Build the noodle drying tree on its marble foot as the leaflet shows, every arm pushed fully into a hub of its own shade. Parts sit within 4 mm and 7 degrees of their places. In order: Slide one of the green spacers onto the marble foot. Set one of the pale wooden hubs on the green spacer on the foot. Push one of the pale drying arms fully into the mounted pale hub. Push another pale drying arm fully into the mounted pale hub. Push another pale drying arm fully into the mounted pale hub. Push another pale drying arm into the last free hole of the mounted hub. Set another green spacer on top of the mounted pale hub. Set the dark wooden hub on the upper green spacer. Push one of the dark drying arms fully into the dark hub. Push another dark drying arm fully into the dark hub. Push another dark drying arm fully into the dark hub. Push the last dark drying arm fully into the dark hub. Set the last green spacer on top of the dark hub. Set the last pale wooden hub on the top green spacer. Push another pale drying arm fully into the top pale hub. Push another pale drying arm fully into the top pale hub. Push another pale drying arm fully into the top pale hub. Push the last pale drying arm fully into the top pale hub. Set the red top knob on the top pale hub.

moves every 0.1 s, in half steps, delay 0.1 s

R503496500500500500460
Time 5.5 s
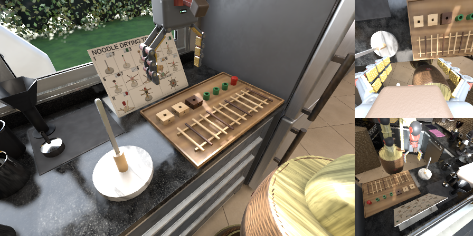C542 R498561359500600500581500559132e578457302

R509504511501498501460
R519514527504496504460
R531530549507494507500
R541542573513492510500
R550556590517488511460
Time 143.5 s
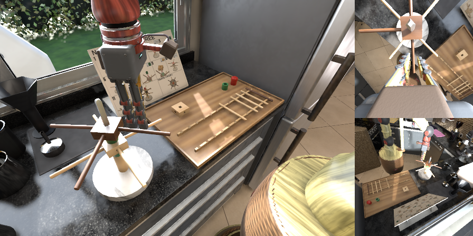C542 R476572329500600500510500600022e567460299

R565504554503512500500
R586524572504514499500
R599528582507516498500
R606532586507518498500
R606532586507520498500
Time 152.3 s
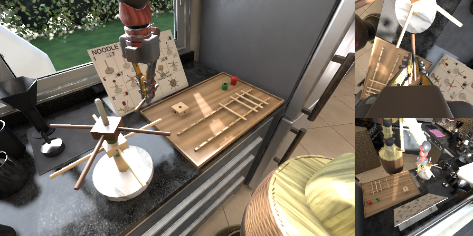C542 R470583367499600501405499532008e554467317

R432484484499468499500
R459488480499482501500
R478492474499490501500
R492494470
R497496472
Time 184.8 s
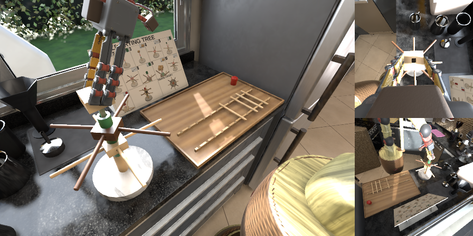C542 R454555331461587469437500578057e569461305

R503500500
hold
hold
R504510499
R504524499
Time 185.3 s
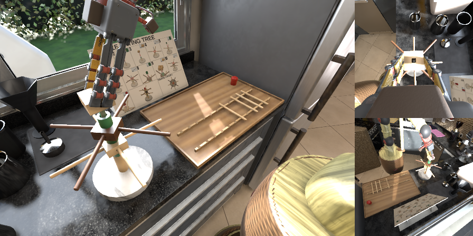C542 R454556331461587469437500578057e568461305

R503532500
R503528500
R504522499
R504514499500500500513
R504506499
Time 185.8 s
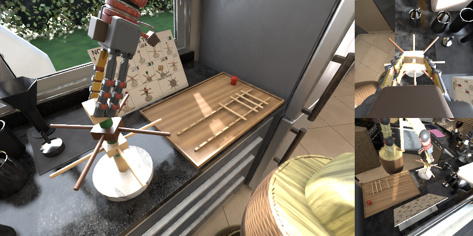C542 R454564331462587469437500577057e566462306

hold
hold
hold
hold
hold
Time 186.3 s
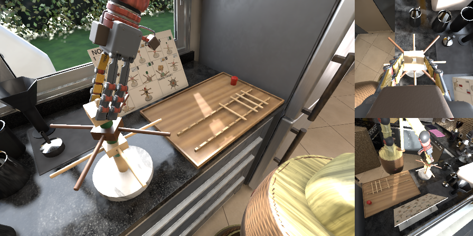C542 R454565331462587469437500577066e566463306

hold
hold
hold
R519484512
R537474528500502500500
R559466543501504501500
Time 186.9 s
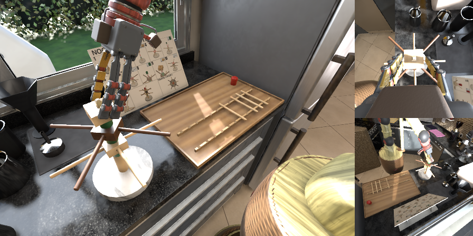C542 R456564332462587469437500578070e566462306

R574472552503510500460
R583498558507524496460
R589530561510538490460
R596550565512546487500e541490478
R600556569514552486460e535490481
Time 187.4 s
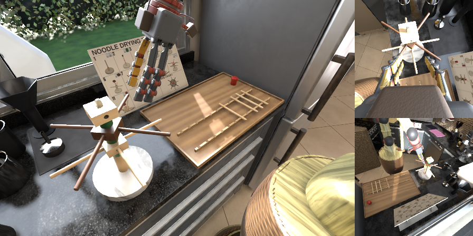C542 R476564347459589481454498589065e579459302

R605560570512554484500
R607562570512554484500
R606560572511554483500
R607558570510554481500
R607560570508554480500
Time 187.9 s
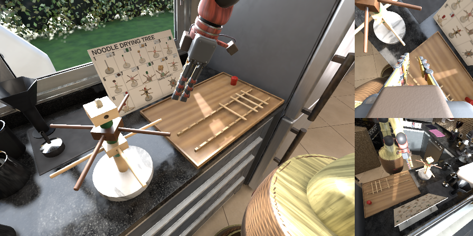C542 R503580366469595508500492600028e586458298

R607560570507554479500
R607558570505554480500
R607558570504552479500
R609560569501552479500
R607560567501552479500
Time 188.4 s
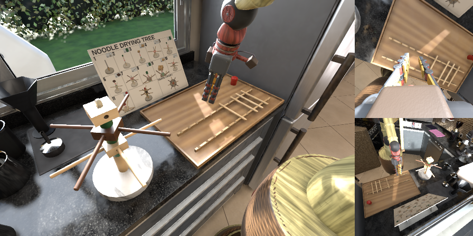C542 R530596384492598520543485589028e583460305

R606558566500552480500
R602558562498550482500
R583558552498540484500
R560558536498528487500
R534550519500516492500
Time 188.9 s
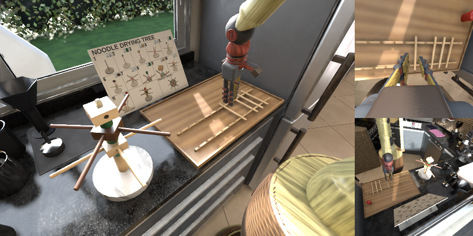C542 R554612400514598515572479566028e577467324

R516540507501508496500
R506522500
hold
hold
R501498499
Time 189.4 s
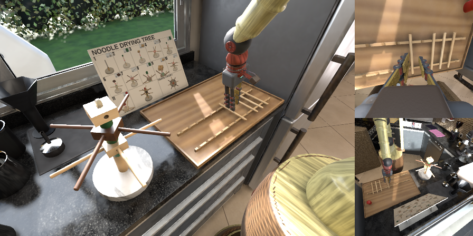C542 R557619402518597514575477562028e574471331

hold
hold
R500500500
R499500499
hold
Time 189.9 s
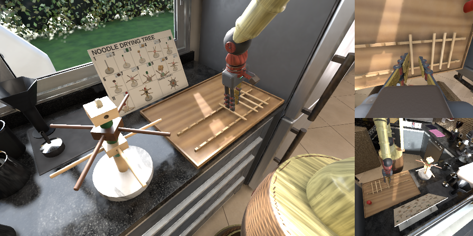C542 R557619402518597514575477562028e574471331

hold
hold
R504518499
R504538499
R504544499
R503530500
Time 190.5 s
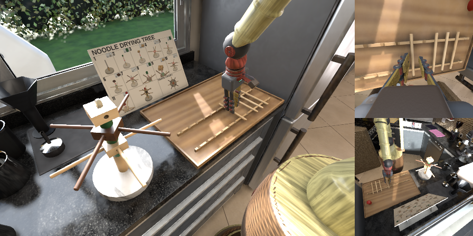C542 R557624402518597514575477562028e573474334

R503516497
hold
hold
R501496499500500500472
hold
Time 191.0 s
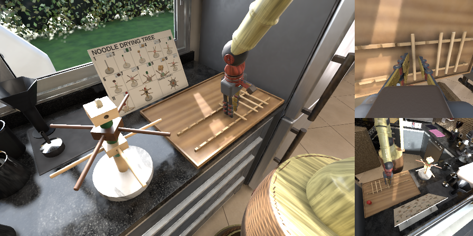C542 R557628402518597515575477562028e572476337

hold
hold
hold
hold
hold
